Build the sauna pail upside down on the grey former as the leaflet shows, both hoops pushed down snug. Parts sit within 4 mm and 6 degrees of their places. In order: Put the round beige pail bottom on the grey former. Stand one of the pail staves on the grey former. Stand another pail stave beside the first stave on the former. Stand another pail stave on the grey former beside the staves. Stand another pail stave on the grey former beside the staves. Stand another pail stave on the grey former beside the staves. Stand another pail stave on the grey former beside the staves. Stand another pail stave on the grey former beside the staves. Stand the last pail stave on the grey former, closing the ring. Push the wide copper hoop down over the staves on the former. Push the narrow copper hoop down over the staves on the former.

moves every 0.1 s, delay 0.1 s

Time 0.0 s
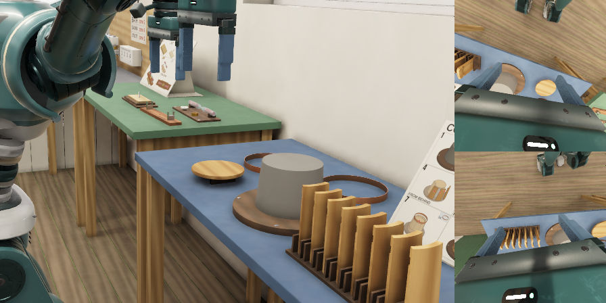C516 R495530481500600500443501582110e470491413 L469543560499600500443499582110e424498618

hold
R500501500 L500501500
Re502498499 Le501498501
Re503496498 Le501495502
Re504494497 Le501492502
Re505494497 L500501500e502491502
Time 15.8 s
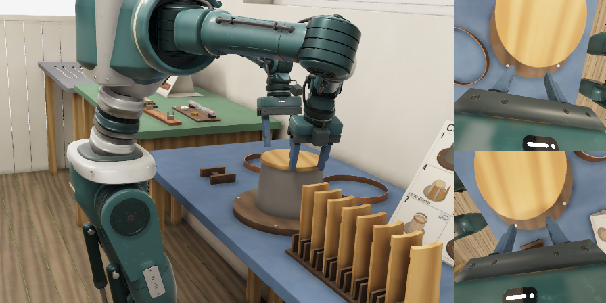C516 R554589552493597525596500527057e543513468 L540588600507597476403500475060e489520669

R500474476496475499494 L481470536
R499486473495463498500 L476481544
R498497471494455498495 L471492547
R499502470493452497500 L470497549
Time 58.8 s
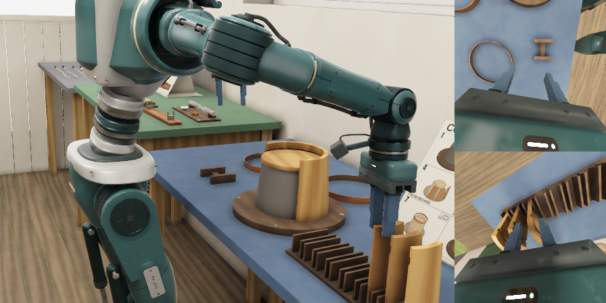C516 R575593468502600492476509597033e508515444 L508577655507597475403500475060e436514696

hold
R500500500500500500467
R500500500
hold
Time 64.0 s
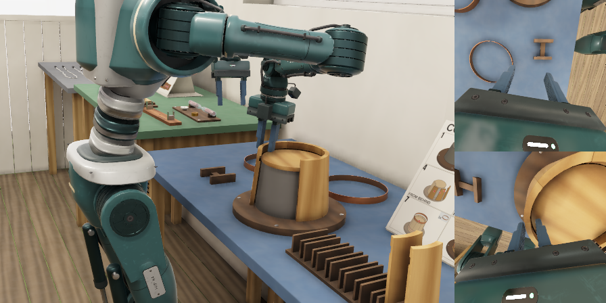C516 R532591587494600504585507448023e560521515 L508577655507597475403500475060e436514696

hold
R500485500
R502472496500500500504
R510472479499502499500
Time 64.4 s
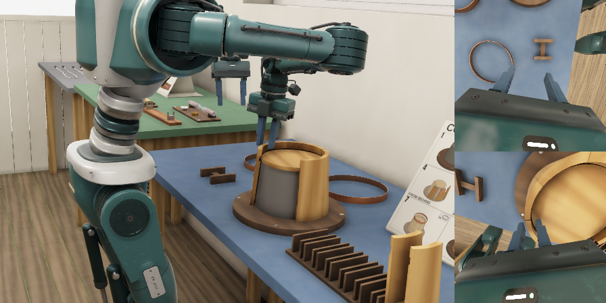C516 R532585587494600504585507448024e560518514 L508577655507597475403500475060e436514696

R518483460499504499500e496486456
R523493448499505499500e492489442
R525499444499506498500
R526502444499506498500
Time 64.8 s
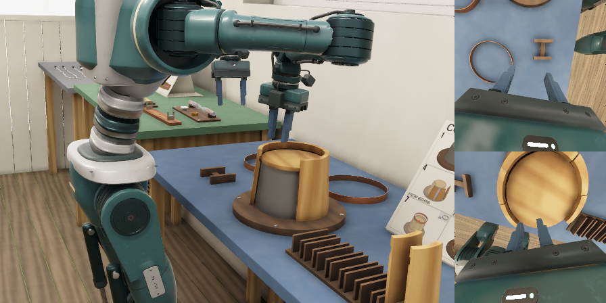C516 R541581567496600503581505442027e556514492 L508577655507597475403500475060e436514696

R526502444498506498500
R526502443498505498503
R526502443498505498500
R527502443498506499500
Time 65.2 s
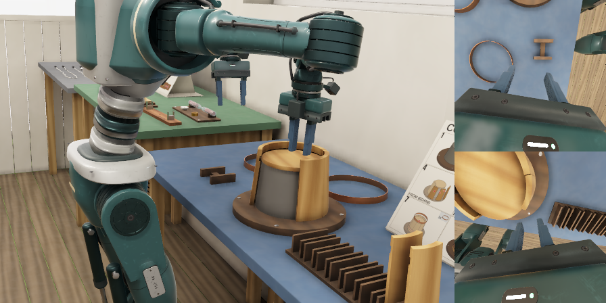C516 R551581543499600501577502436030e543514468 L508577655507597475403500475060e436514696

R527501443498506498500
R527501443499506498500
R526502443498505498500
R526502443498505498500
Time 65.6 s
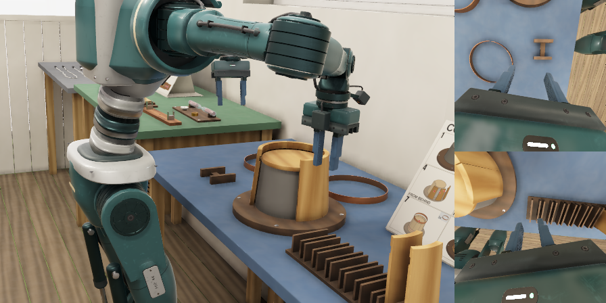C516 R562582518501600499571499429030e527515453 L508577655507597475403500475060e436514696

R526501444498506498503
R527501443498506498500
R527502443498506498500
R527502443498506498500e483503492
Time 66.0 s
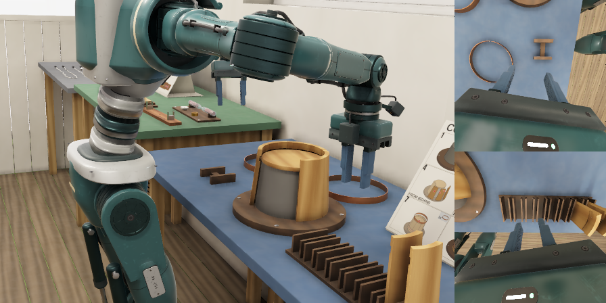C516 R572583494502600497565496424033e515514447 L508577655507597475403500475060e436514696

R527501443498506498500e487504494 Le500503501
R526501443498505498500e492502497 Le502498501
R525501445498505498500e497499500
R520501456498504499500e500500501
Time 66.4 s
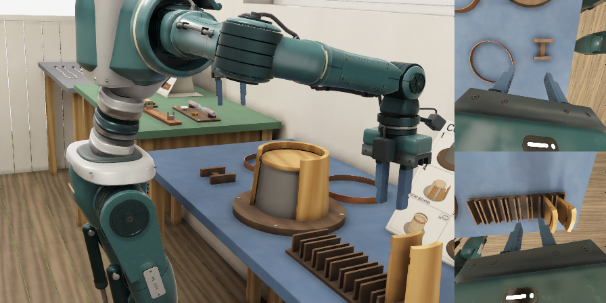C516 R583583470504600495558493419033e511515445 L508577655507597475403500475060e436513696

R515501468498503499500
R509501483499502499500
R504500494
hold
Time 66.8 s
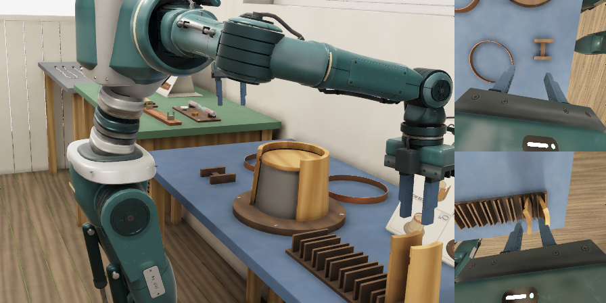C516 R586583461505600493556492417033e512515445 L508577655507597475403500475060e436513696

R500500500
R500500500
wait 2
R499511501
R498521501
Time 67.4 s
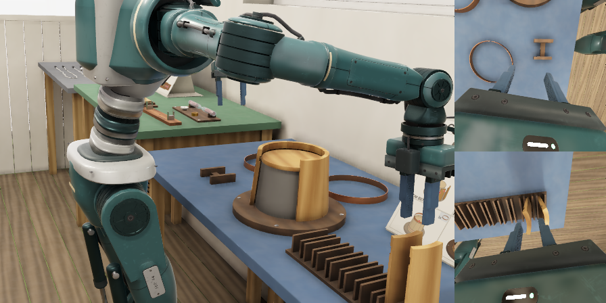C516 R587583461505600493556492417033e512515445 L508577655507597475403500475060e436513696

R498524500
R499520499
R500512500
hold
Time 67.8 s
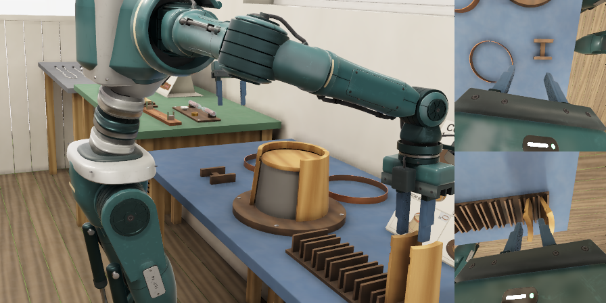C516 R586593461505600493556492417033e514515446 L508577655507597475403500475060e436513696

hold
R499500500500500500467
hold
R500500500
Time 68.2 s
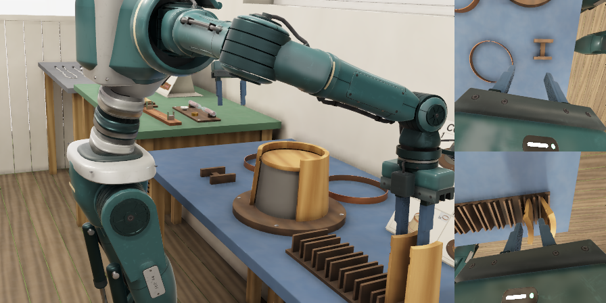C516 R586593462505600493556492417026e514515446 L508577655507597475403500475060e436513696

hold
hold
hold
hold
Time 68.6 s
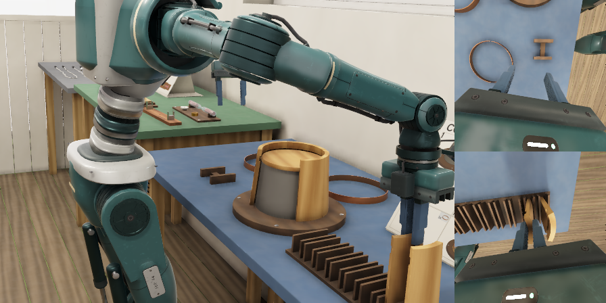C516 R586593462505600493556491417011e514515446 L508577655507597475403500475060e436513696

hold
R500485500
R500470501
R496461505500503500500
R491463513500506500500
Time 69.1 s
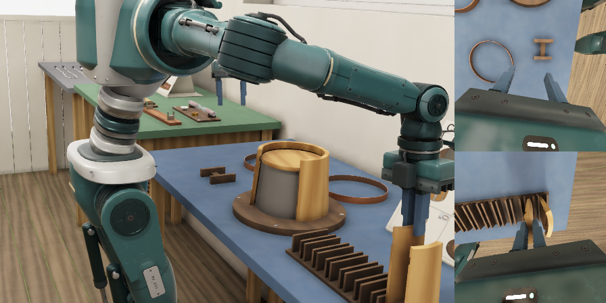C516 R586585462505600493555492417011e511515445 L508577655507597475403500475060e436513696

R480477529500514501500
R470493542500521501500e494502499
R465502549500524501500e497504500
R464503551501525501500
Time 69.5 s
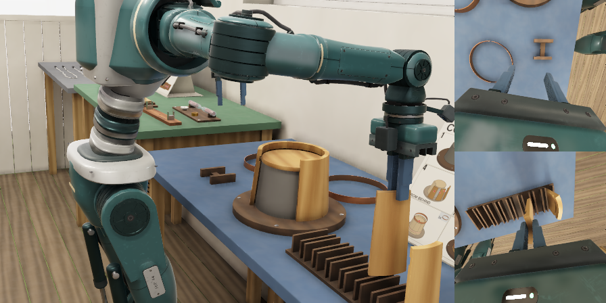C516 R577577475504600491535491407011e509516444 L508577655507597475403500475060e436513696

R464503552501525501500
R463503551500525501500
R463503551500525501500
R463503551501525502500
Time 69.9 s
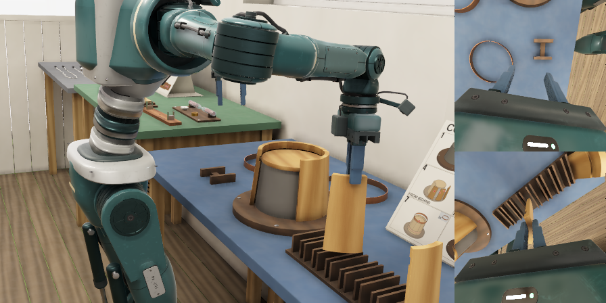C516 R562578496501600491500491400011e513515446 L508577655507597475403500475060e436513696

R464503551501525502500
R464503551500525501500
R464502552500525501500
R464502551500525501500e542498532 Le500500501
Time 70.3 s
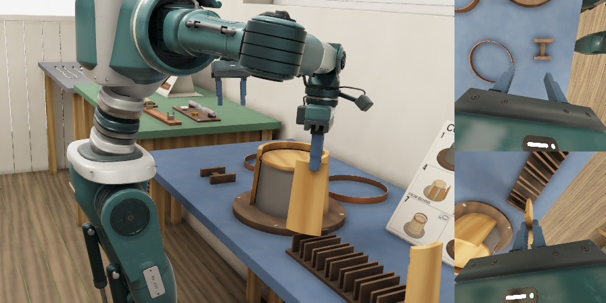C516 R550579515498600491470491405011e523515451 L508577655507597475403500475060e436513696

R464502551500525501500
R464503551500526501500e545499546
R465503550500525501500e543499552
R468503549500524501500
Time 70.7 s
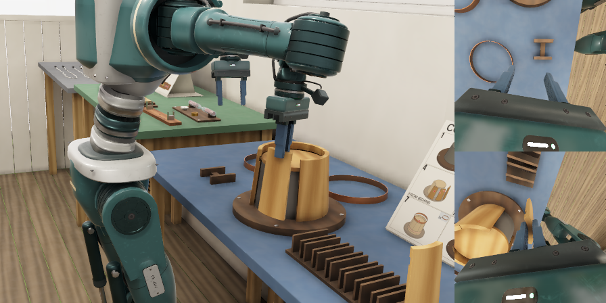C516 R535580537495600493438491422011e541514466 L508577655507597475403500475060e436513696

R478508546500519501500
R491513542500513501500
R501515533500507500500
R504513524501504500500
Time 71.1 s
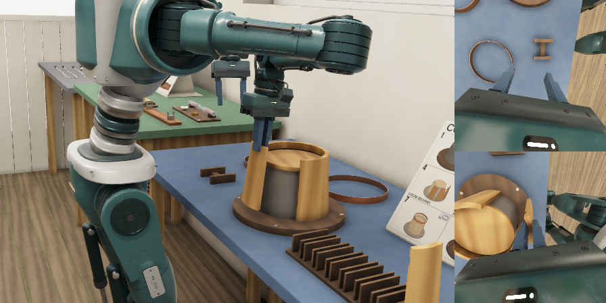C516 R526584558493600494419491442011e556518493 L508577655507597475403500475060e436514696

R504508514501502500500
R502504506
R501501502
hold
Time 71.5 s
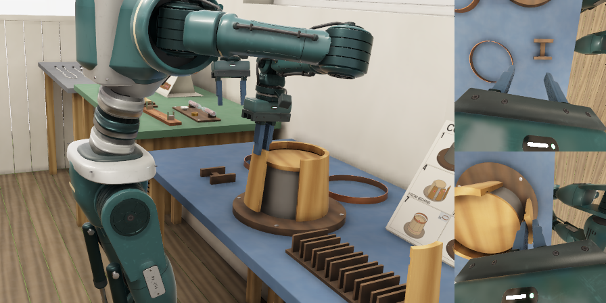C516 R528587563493600495417491444011e557519496 L508577655507597475403500475060e436514696

hold
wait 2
R505503503500499500500
R509506505500498499500
R511507506500498499500
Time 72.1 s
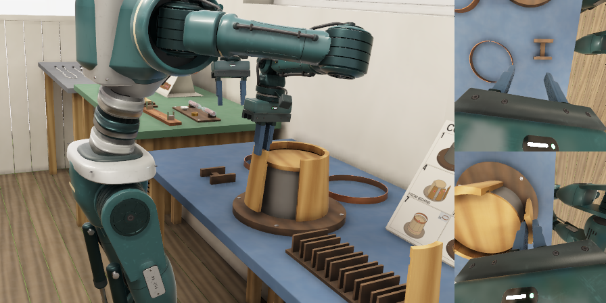C516 R529588564493600495418491444011e557520497 L508577655507597475403500475060e436514696

R509505505500498500500
R506504504500499500500
R503504503500500500512
hold
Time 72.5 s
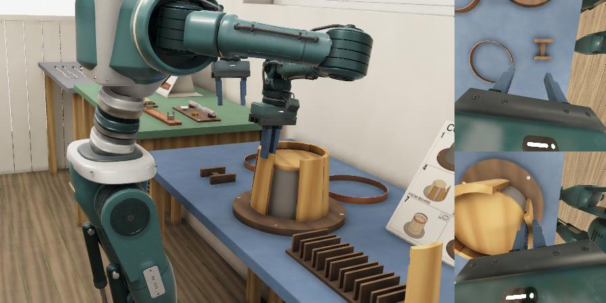C516 R532590566493600495419491442011e557520498 L508577655507597475403500475060e436514696

R502501501
hold
hold
hold
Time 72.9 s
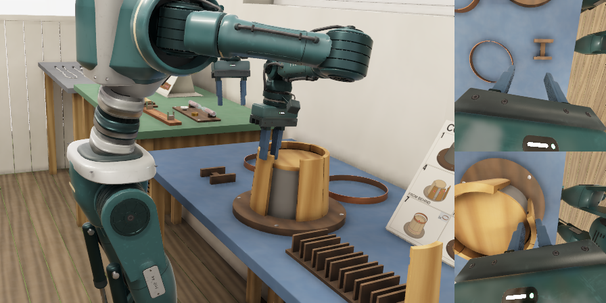C516 R532591566493600495419491442023e557521498 L508577655507597475403500475060e436514696

hold
R501486499
R502473496500498500504
R509473482500493500500e495481477
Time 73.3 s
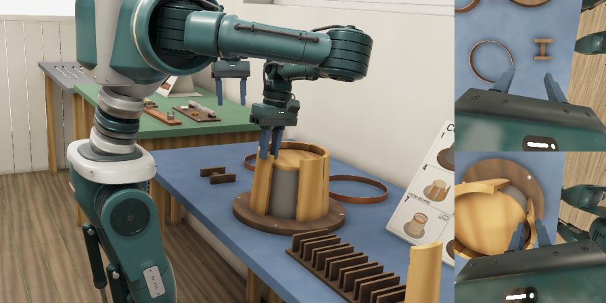C516 R533587566493600495419492442023e557518497 L508577655507597475403500475060e436514696

R517482466500488500500
R523492453501484500500
R526498448501482500500
R527501447500481500500
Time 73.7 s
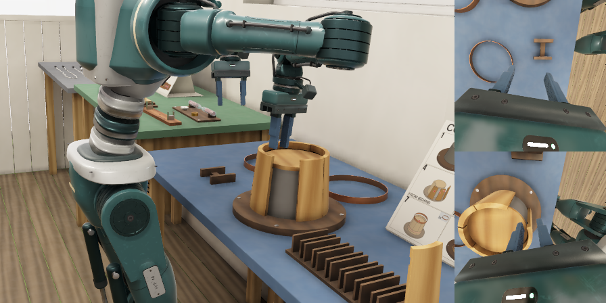C516 R540581551494600494431492428027e549514476 L508577655507597475403500475060e436514696

R527502448500481499500
R527502448500481499503
R527502447500480499500
R528501447499480499500
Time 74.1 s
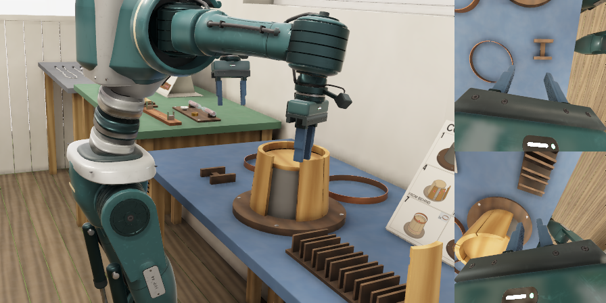C516 R551581528496600493453492412030e533515458 L508577655507597475403500475060e436514696

R528501447499481499500
R528501448500481500500
R527502447500481500500
R527502447500481499500
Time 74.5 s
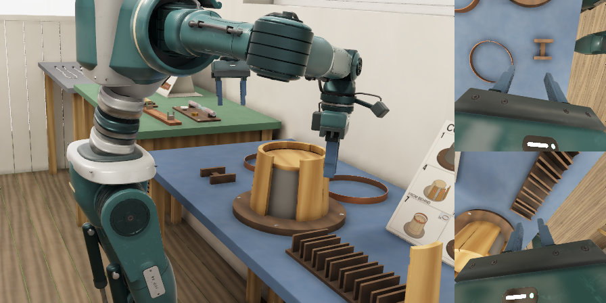C516 R562582506498600492479492403030e519515448 L508577655507597475403500475060e436514696

R528501447499480499503
R528501447499480499500e483503492 Le500500501
R528501448500481499500e487503495
R527501447500481499500e491502497
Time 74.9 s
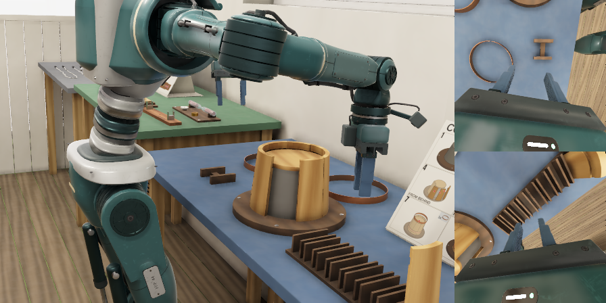C516 R573582483500600492506492401033e511515445 L508577655507597475403500475060e436514696

R527501447499481499500e496499499
R527502448499481499500e501500501
R526501451499482499500e504501503
R521501460499485499500
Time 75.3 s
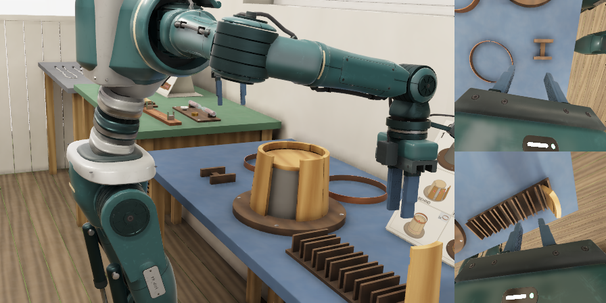C516 R582583464502600492529492405033e510515444 L508577655507597475403500475060e436513696

R516501472499489499500
R509501485500493500500
R504500494
hold
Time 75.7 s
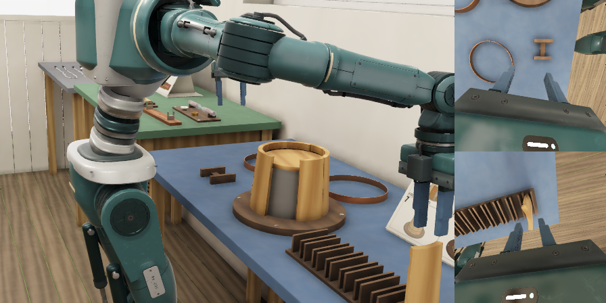C516 R589583450503600493545492411033e513515445 L508577655507597475403500475060e436513696

hold
hold
R500511500
R500521500
R500524500
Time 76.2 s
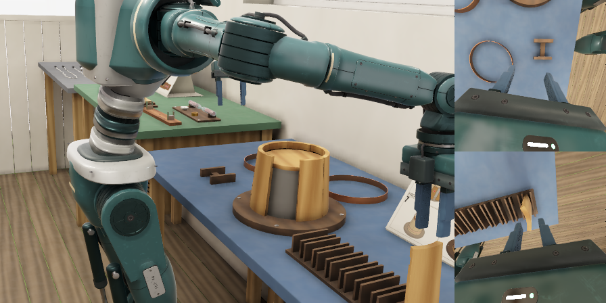C516 R589586450504600493545492411033e514515446 L508577655507597475403500475060e436513696

R500520500
R500512500
hold
hold
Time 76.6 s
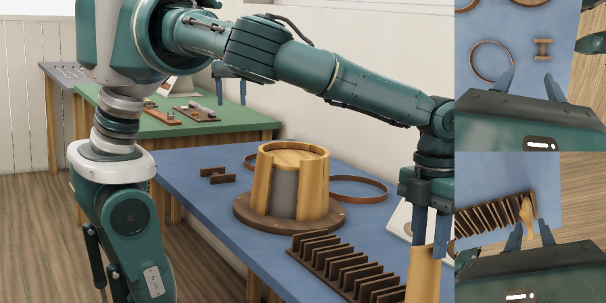C516 R589593450504600493545492411033e515515447 L508577655507597475403500475060e436513696

R500499500500500500467
hold
R500500500
hold
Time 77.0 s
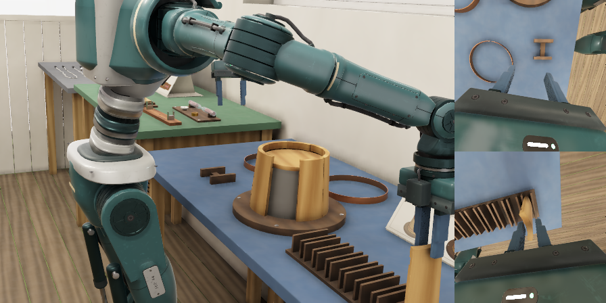C516 R589593450504600493545492411014e515515447 L508577655507597475403500475060e436513696

hold
hold
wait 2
R500485500
R499470501
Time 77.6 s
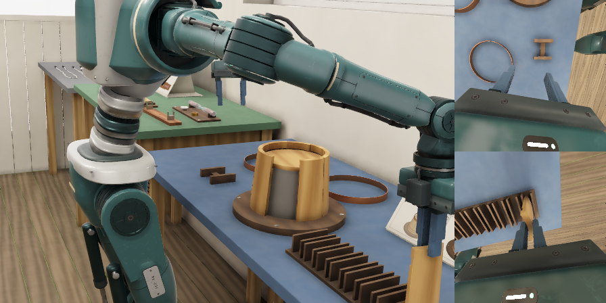C516 R589593450503600493545492411012e515515446 L508577655507597475403500475060e436513696

R496461508500502500500
R491464518500504500500
R483478535500508500500
R475493549500512501500e492502498
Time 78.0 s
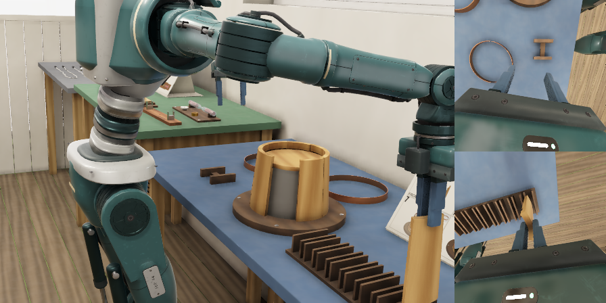C516 R586578455504600492541491409012e510515444 L508577655507597475403500475060e436513696

R470502556500513501500e495504499
R470503558501513501500
R470504558501514501500
R470504558501514501500
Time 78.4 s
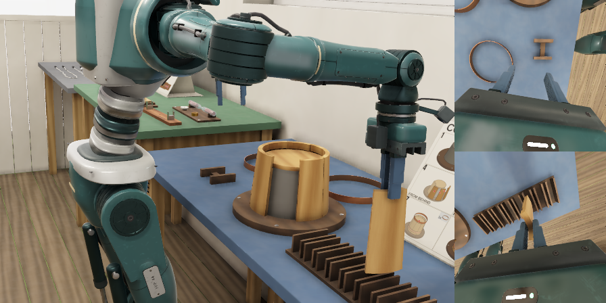C516 R575578478503600491524491403012e510515444 L508577655507597475403500475060e436513696

R469503558501514501500
R469503558500513501500
R470503558500513501500
R470503557500514501500
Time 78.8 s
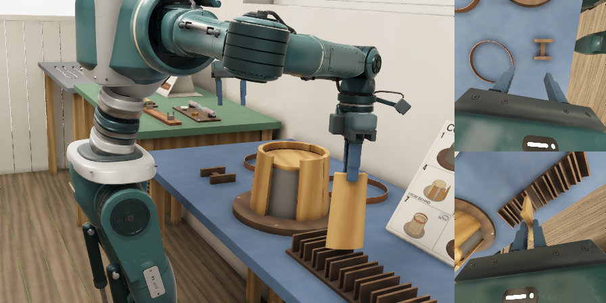C516 R564579500501600491507491401012e516515447 L508577655507597475403500475060e436513696

R470503557501514501500
R470503557501514501500e542498531
R470503557500514501500e545497539
R471503556500513501500e544497546
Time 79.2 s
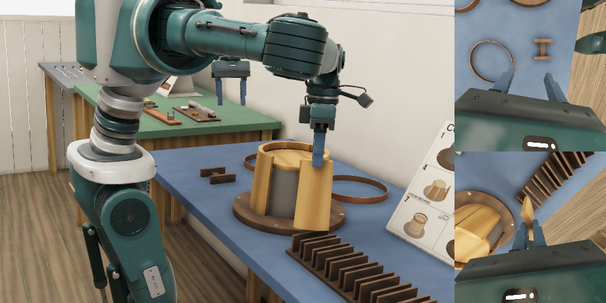C516 R551580527499600491485491402012e537514461 L508577655507597475403500475060e436513696

R475508551500511501500e539500548
R482512545500509500500e531505545
R489514535501506500500e522506538
R494514526501503500500e514508527
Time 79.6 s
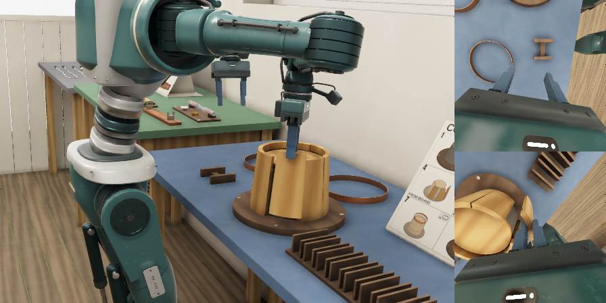C516 R542584548498600491471491405012e551515480 L508577655507597475403500475060e436513696

R498510514e507506516
R499505506
hold
hold
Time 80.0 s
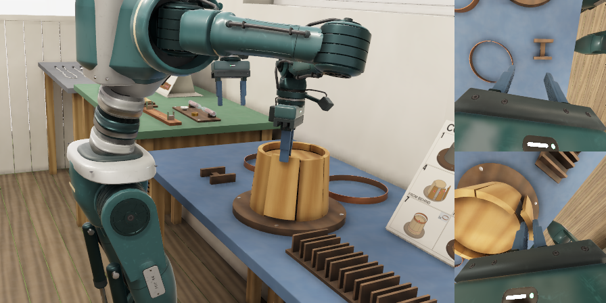C516 R541588553498600492469491405012e553517484 L508577655507597475403500475060e436513696

hold
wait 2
R502503505500501500500
R504506510499502500500
R504506511
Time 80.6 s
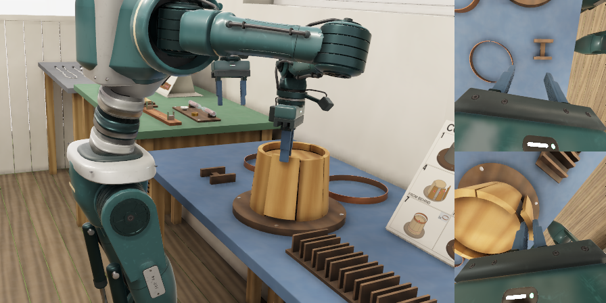C516 R542588554498600492468492406012e554518487 L508577655507597475403500475060e436513696

R503504509
R502503506
R501504503500500499511
hold
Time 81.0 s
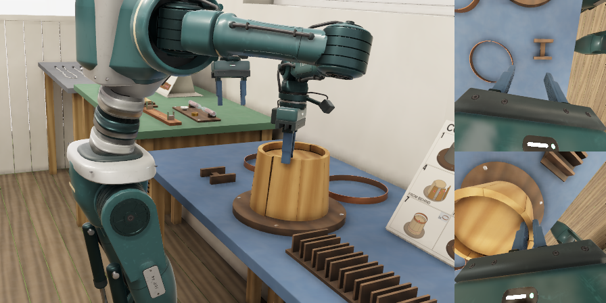C516 R543590557497600491468490406013e555519490 L508577655507597475403500475060e436513696

hold
R500500500
R500500500
hold
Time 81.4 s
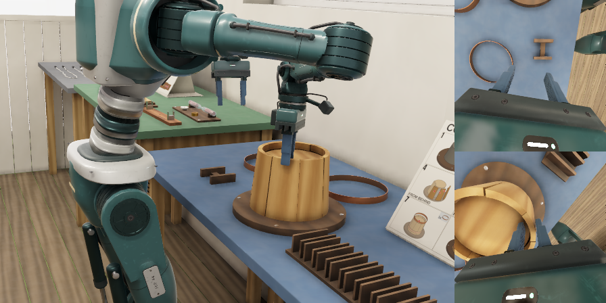C516 R543591558498600491467491406023e555519490 L508577655507597475403500475060e436513696

hold
R500485500500500500503
R501472499501497500509 L501501501501500500492
R507472497501482497500 L505504506503500498500
R513481494501467494507e497488491 L511508512506501495484
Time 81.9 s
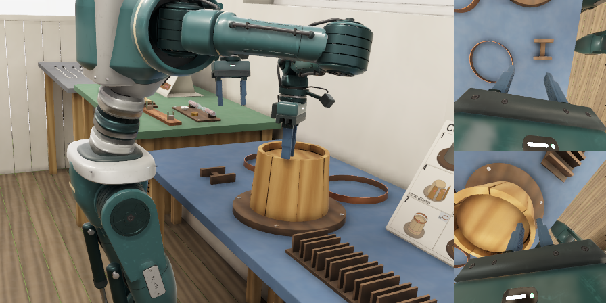C516 R543583557499600492471492405032e554515488 L509577655507597476403501475055e436513696

R518489493501457492500e495489486 L514510515507501493500
R518495492503454492506e491495479 L515510516508501492492
R517498493505453492500e486498471 L515511516508500492500
R517499494506452492506e483499468 L515511516508501492492
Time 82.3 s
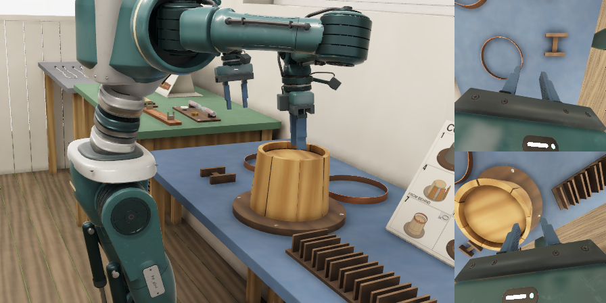C516 R550579554513599498531494405045e551512480 L515581661517597485404513477036e437514696

R517498495507452493500 L515511516508501493500
R516497495508453495506 L516510516508501492492
R514498495509454496500 L515513515508501492500
R513497495509455497506 L514515515508502492493
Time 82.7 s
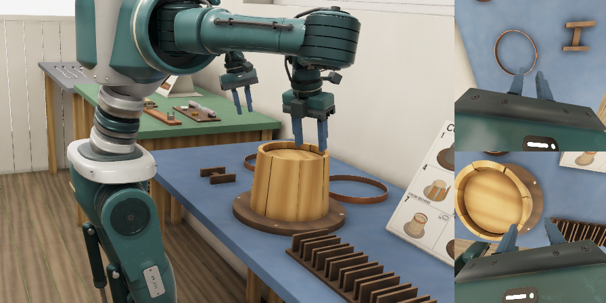C516 R557579552516597519584497445057e541513466 L521586668528596496406526480020e438516696

R511497495508456498500 L513524515507502493500
R511497495508457499505 L513533514507502493496
R510498495508460501500 L513541513506502493500
R509498494507464502500 L512544512506502493500
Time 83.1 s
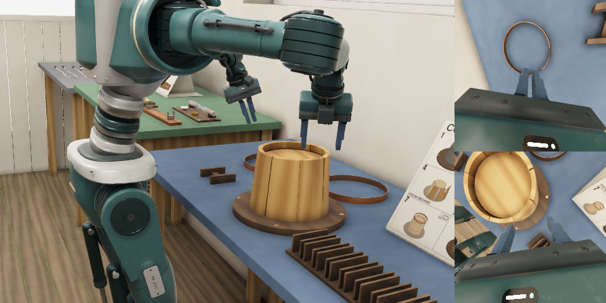C516 R562578550499594535600499505068e536514460 L527597674538592504409538486008e441522695

R507498495505470501500 L509540509505501494500
R504498496504477501500 L506531507503501496500
R502499498502486501500 L504518504502501498500
R501500499501494500503 L502508503501500499503
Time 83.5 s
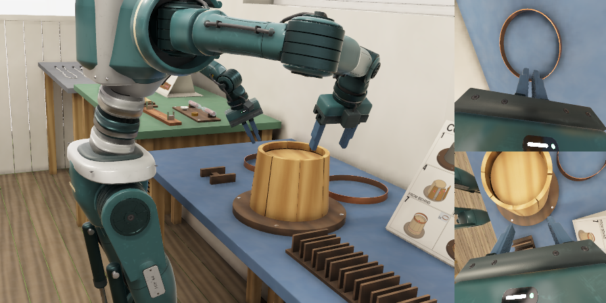C516 R564577548482591538590500543068e537515462 L531612677544589509411545490008e444529694

L501502500500500499503
L500500500500500499496
hold
hold
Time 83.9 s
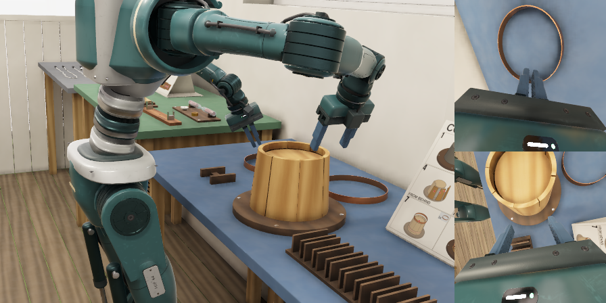C516 R564577548481591538589500545071e537515462 L531613677545589509412546490004e444529693

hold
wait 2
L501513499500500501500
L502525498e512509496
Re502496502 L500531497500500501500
